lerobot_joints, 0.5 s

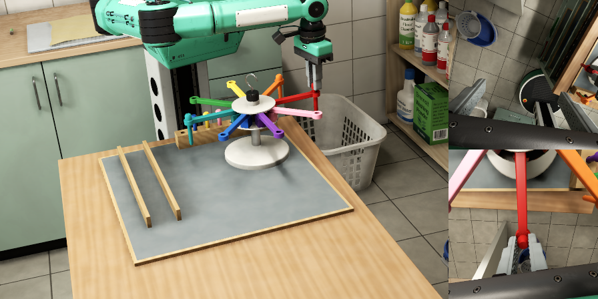R joints 99 2 -93 79 -81 88 -14, 574 115 1034, 1 1 -100, -100 -2 -1, 16. L joints 131 52 -109 91 -65 104 -142, 568 349 1238, 0 0 -100, 0 -100 0, 110. Torso joints 625. Base. Camera 2109 -820 1794, -81 35 -46, 44 89 -9
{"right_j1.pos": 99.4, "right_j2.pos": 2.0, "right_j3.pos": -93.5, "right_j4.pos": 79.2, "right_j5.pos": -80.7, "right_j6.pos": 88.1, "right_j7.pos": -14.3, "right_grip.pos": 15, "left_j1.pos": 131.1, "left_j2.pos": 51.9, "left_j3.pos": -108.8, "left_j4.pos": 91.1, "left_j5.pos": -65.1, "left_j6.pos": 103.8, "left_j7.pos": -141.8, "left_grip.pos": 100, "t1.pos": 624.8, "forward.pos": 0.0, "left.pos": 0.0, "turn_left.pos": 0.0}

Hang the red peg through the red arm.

{"right_j1.pos": 98.6, "right_j2.pos": 1.9, "right_j3.pos": -93.9, "right_j4.pos": 79.0, "right_j5.pos": -80.9, "right_j6.pos": 87.9, "right_j7.pos": -14.4, "right_grip.pos": 27, "left_j1.pos": 131.1, "left_j2.pos": 51.8, "left_j3.pos": -108.7, "left_j4.pos": 91.0, "left_j5.pos": -65.1, "left_j6.pos": 103.8, "left_j7.pos": -141.8, "left_grip.pos": 100, "t1.pos": 624.4, "forward.pos": 0.1, "left.pos": -0.1, "turn_left.pos": 0.0}
